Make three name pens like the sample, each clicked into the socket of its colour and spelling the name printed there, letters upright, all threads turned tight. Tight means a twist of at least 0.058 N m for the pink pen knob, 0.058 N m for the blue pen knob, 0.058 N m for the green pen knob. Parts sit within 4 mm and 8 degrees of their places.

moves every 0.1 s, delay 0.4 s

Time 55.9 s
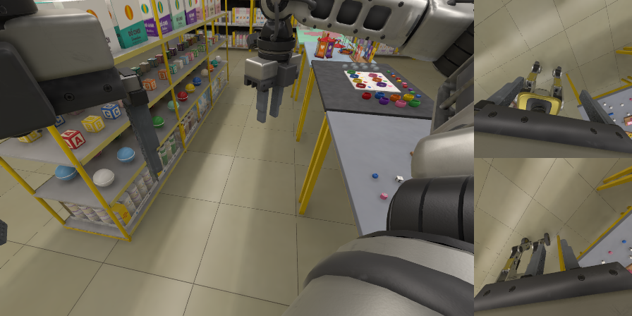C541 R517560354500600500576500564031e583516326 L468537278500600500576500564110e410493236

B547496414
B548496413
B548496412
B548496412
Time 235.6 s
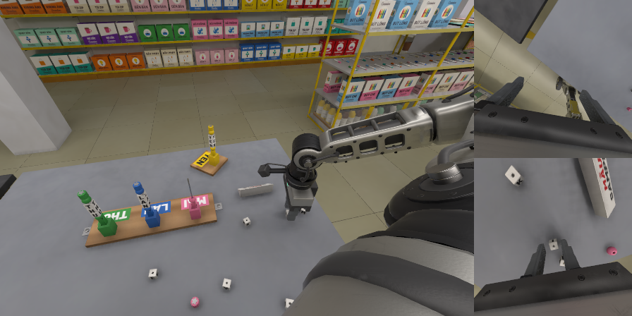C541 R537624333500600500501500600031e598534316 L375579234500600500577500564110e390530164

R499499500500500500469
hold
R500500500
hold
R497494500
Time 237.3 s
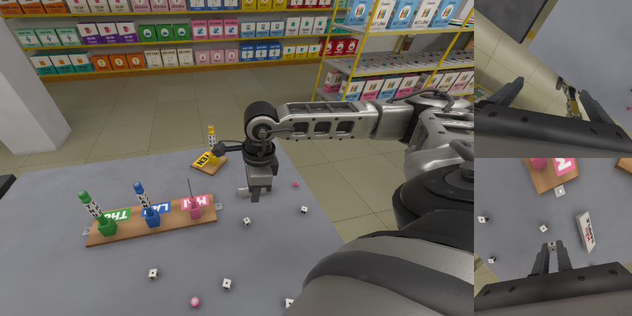C541 R508603332500600500490500600015e580547329 L375579234500600500577500564110e390530164

R455473499500495500500e455477512
R463481499500496501500e464482507
R475495499500497501500
R487504500
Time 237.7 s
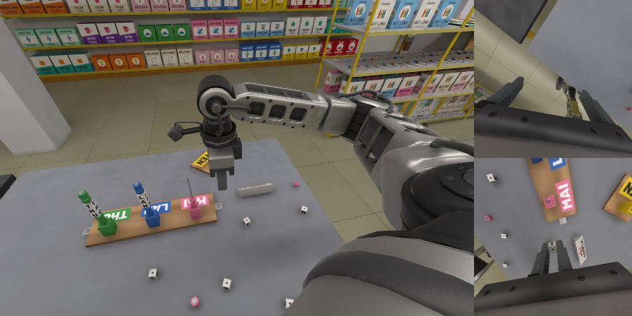C541 R488591331500600500483500598015e558550337 L375578234500600500577500564110e390530164

hold
hold
hold
R500504500
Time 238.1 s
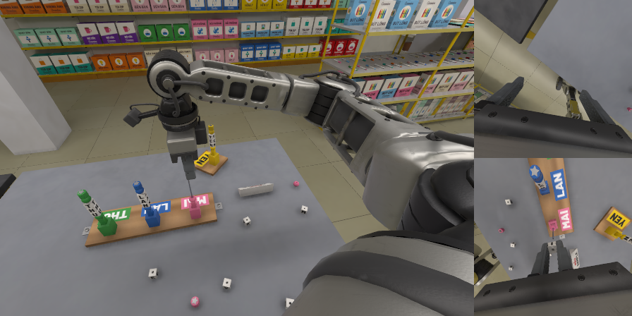C541 R473583330500600500476500597015e542543340 L375578234500600500577500564110e390530164

R499510500
R500517500
R500523500
R500529500
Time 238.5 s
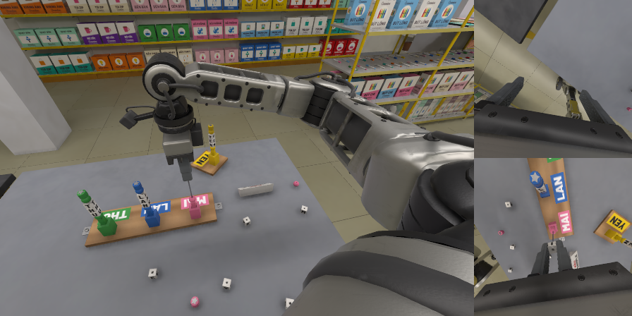C541 R471584330500600500476500597015e541544340 L375578234500600500577500564110e390530164

R500532500
R500528500
R500521501
R500511500
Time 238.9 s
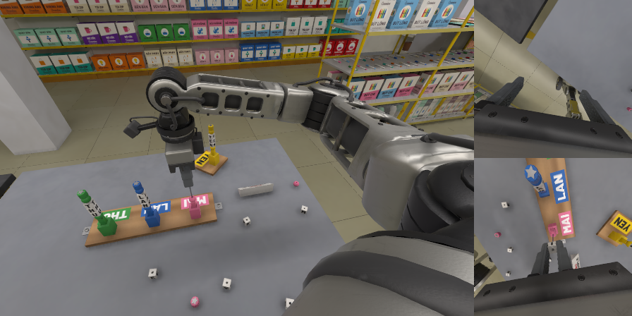C541 R471589330500600500476500597015e542547340 L375578234500600500577500564110e390530164

hold
hold
hold
R500501500500500500515
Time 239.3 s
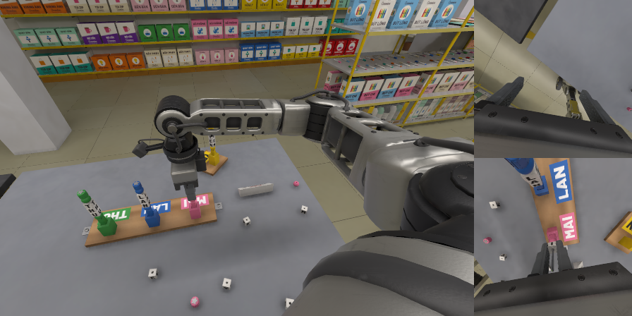C541 R471602331500600500476500597015e543552338 L375578234500600500577500564110e390530164

hold
hold
hold
R501498501500499500500
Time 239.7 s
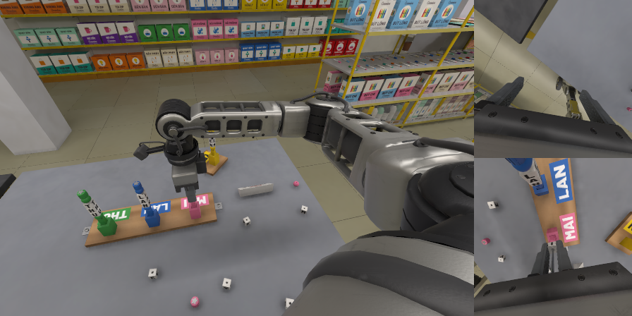C541 R471603330500600500476500597015e543552338 L375578234500600500577500564110e390530164

R508492502500497502500
R518487503499494504500
R529489504498489506500
R536495503497486507500
R538499497496485508500
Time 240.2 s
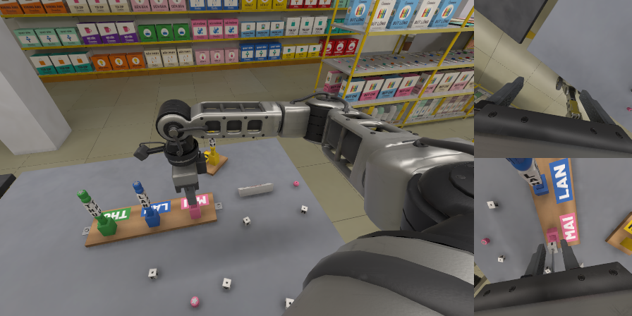C541 R471603330500600500476500597030e543552338 L375578234500600500577500564110e390530164

R537500489496484509500
R535500481496484508500
R534499475495485508500
R533499471494485507500
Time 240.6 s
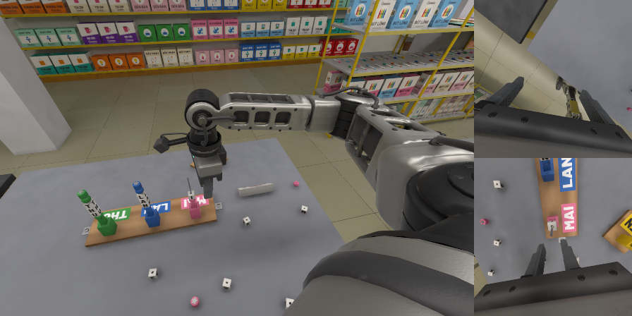C541 R482599332492600497462500592030e559549337 L375578234500600500577500564110e390530164

R533500469494484507500
R532500468493484507500
R533499468493484506500
R532500468493484506500
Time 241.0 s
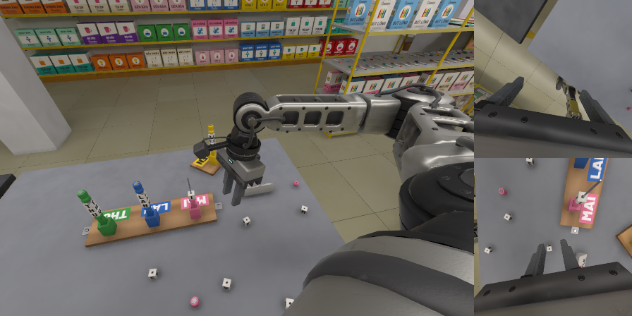C541 R498599325481597487442500581030e580544329 L375578234500600500577500564110e390530164

R530502468492485505500
R526505467492485505500
R522510467492484505500
R516515467491484504500
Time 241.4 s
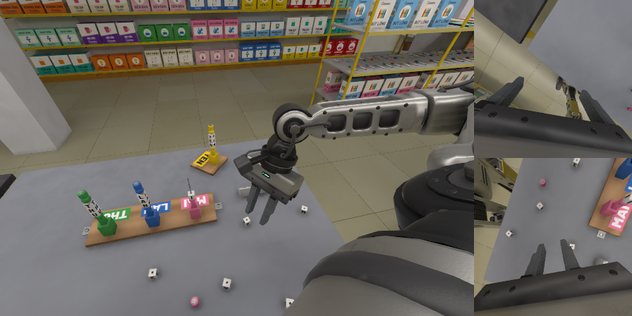C541 R510599313476594475426500568030e596535318 L375578234500600500577500564110e390530164

R511520467491484503500
R505525466491484503500
R501529467492485503500
R500532472493487502500
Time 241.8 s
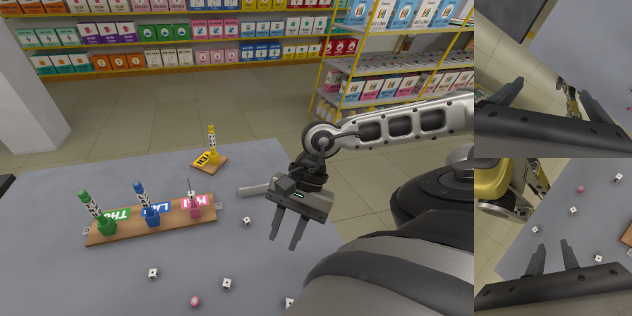C541 R524601298477588458412500547030e603527309 L375578234500600500577500564110e390530164

R500533479494490501500
R500527489
R500519497499498500500
R500510500
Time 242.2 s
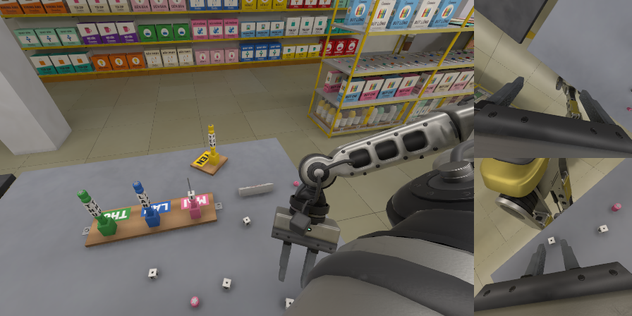C541 R527611283485580442403500525030e599533315 L375578234500600500577500564110e390530164

hold
hold
hold
R500500501501500500470
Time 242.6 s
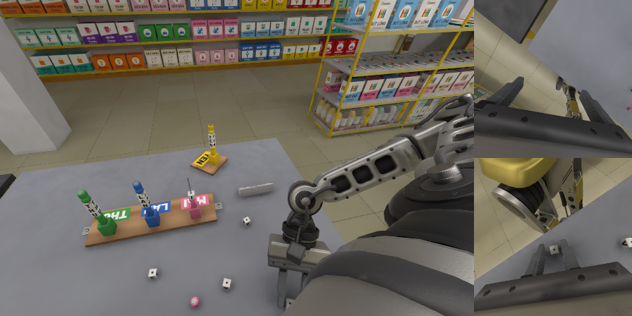C541 R527623278490576436401500516030e594543319 L375578234500600500577500564110e390530164

hold
R500500500500500500500
hold
R497494502
R492483507500499500500
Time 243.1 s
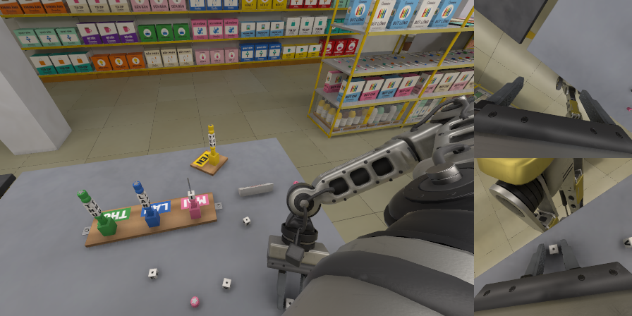C541 R527624278490576436401500515030e593543320 L375578234500600500577500564110e390530164

R485474515500497500500
R476471523500495500500e486503512
R469472528499493500500
R466474531499493500500
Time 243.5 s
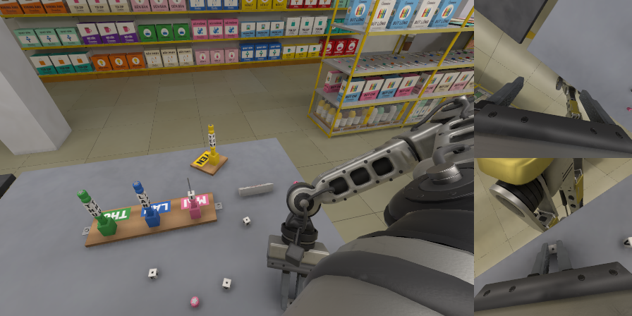C541 R527623278490577437401500515015e593543320 L375578234500600500577500564110e390530164

R466476531500493500500
R466476532500493500500
R466476532500493500500
R466476532500493500500
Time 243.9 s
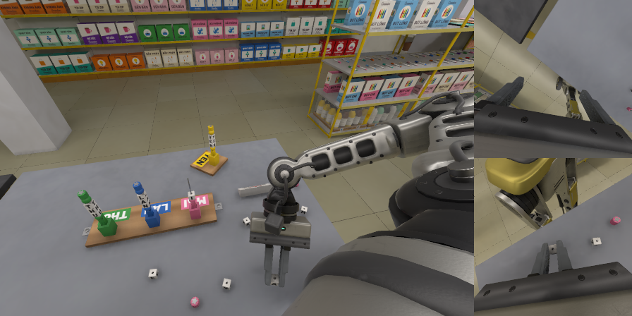C541 R517612287495577436400500509015e588545324 L375578235500600500577500564110e390530164

R466476531500493500500e459501516
R466476532500493500500e457495515
R466476532500493500500e456495512
R466476532500493500500e454494509
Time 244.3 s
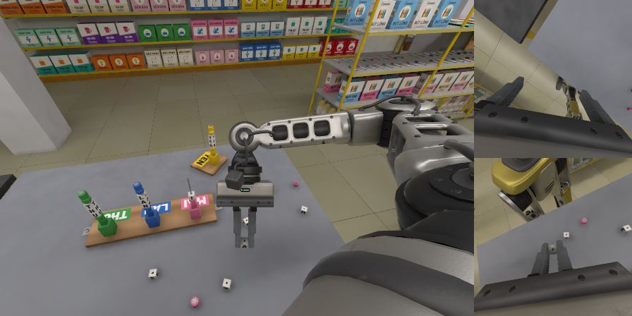C541 R504602299501576435400500499015e573550332 L375579234500600500577500564110e390530164

R467477531501493501500e453490507
R468478530501493500500e453479505
R473485525500494500500e460477502
R482497518e474483500
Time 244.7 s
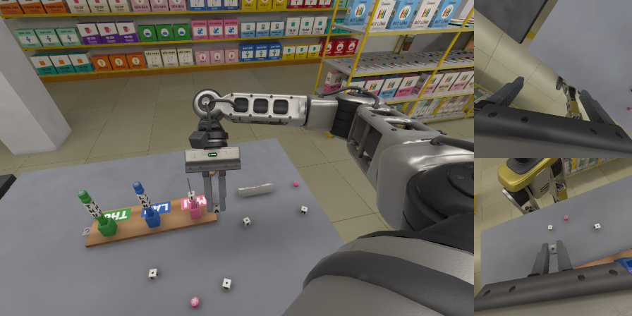C541 R487590314509576436401500487015e554549338 L375579234500600500577500564110e390530164

R491506510501499500500e488492499
Re495496500
hold
hold
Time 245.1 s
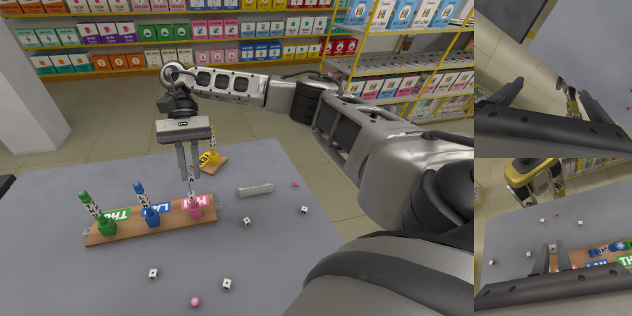C541 R475582325514576437402500478015e534542340 L375578234500600500577500564110e390530164

hold
R501504500
R501508500
R500513501
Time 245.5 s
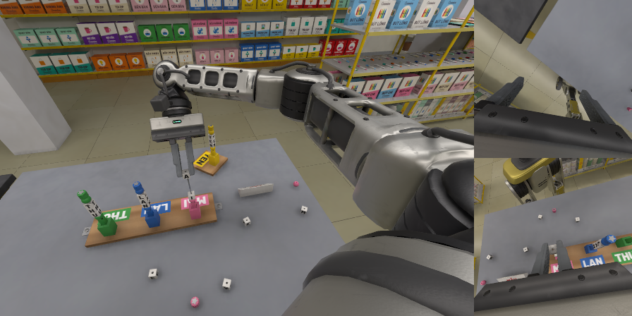C541 R471582329516576437403500476015e531539340 L375578234500600500577500564110e390530164

R500517501
R500523500
R500526500
R500523500
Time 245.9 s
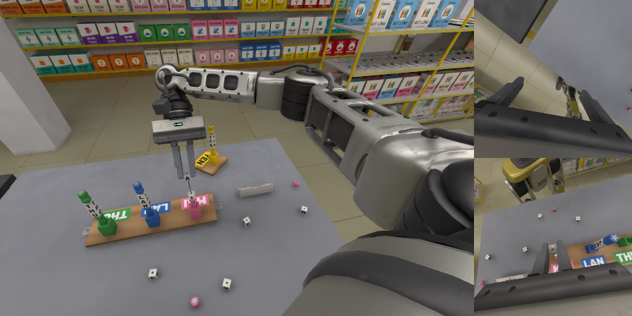C541 R472585329516576437403500476015e531540340 L375578234500600500577500564110e390530164

R500517500
R500509500
hold
hold
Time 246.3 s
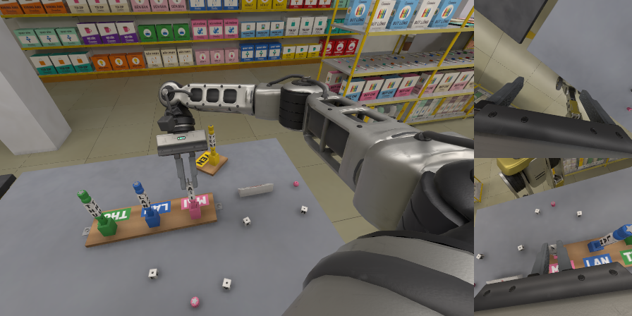C541 R472594329516576437403501476015e531544339 L375578234500600500577500564110e390530164

R500500500500500501515
hold
hold
hold
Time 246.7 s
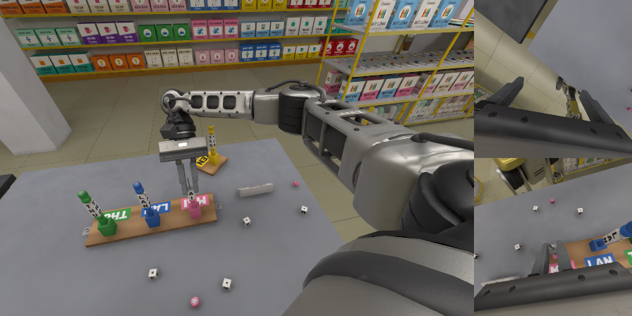C541 R472598329516576437403500476015e530546339 L375578234500600500577500564110e390530164

R500498498
R502490489
R507481480502501500500
R521479481506506501500
R536483487510510502500
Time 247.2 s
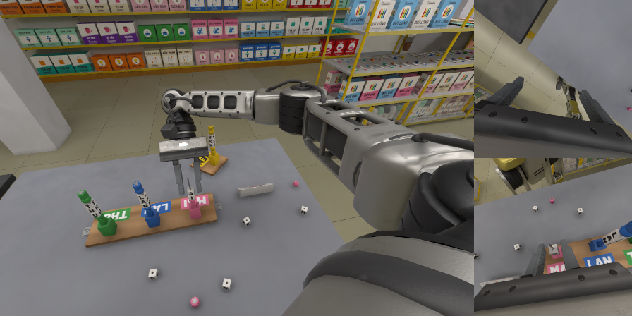C541 R472598329515577437403500476030e531546339 L375578234500600500577500564110e390530164

R547491491512511502500
R552497491512511501500
R554500490511511500500
R554502491511511500500
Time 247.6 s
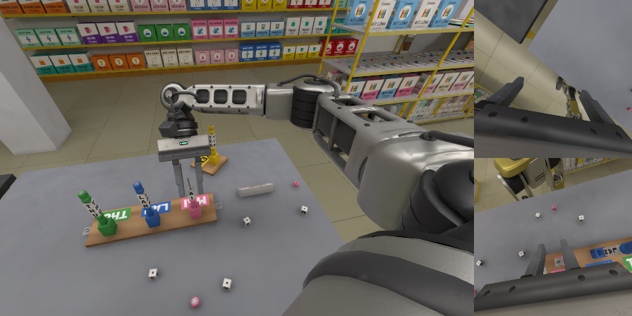C541 R476591323512579440402500480030e539544340 L375578234500600500577500564110e390530164

R554506495512511499500
R554511499512511499500
R552518506512511498500
R549525513512512497500
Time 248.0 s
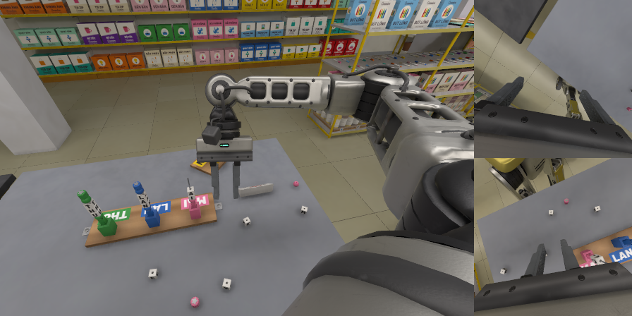C541 R497589319502589454400500496030e568539336 L375578234500600500577500564110e390530164

R543531520512511497500
R540534524512510497500
R538535526511510496500
R537536525511511496500
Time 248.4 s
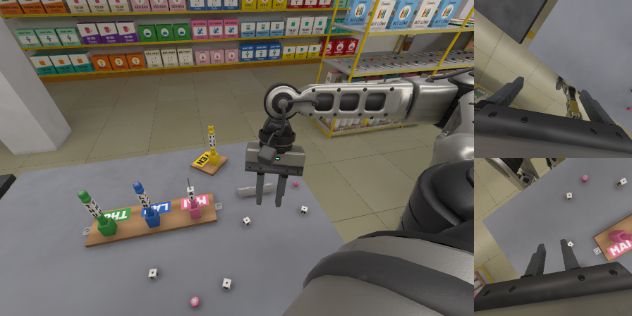C541 R520594319496596471401500513030e593535321 L375578234500600500577500564110e390530164

R531536522509509497500e506499492
R525535517507507497500e502503499
R514529510505504498500
R504521503
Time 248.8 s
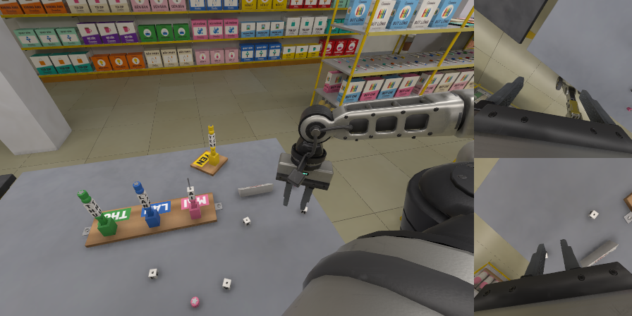C541 R537608329497599489404500529030e603531310 L375578234500600500577500564110e390530164

R500512499
hold
hold
R500499500
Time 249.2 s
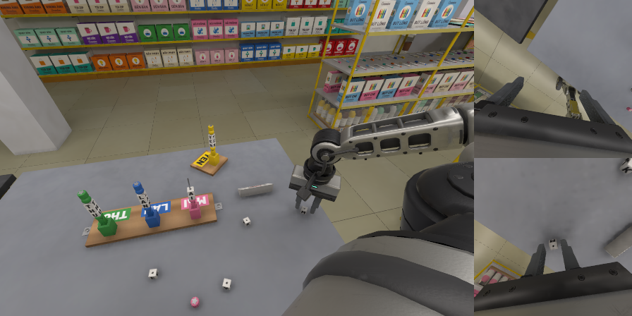C541 R548623336500600500408500539030e604532308 L375578234500600500577500564110e390530164

hold
hold
R500500500500500500470
hold
hold
